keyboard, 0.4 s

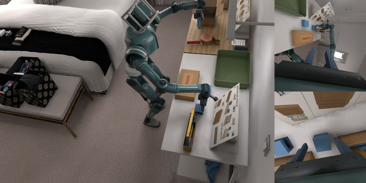R 246 1617 1056, 0 100 2, -33 1 -94, 88. L 286 1320 1624, -19 41 -89, -25 -90 -36, 34. Base. Camera 2491, -13 78 61, 99 17 0

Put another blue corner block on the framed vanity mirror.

R> f4 w1 j1
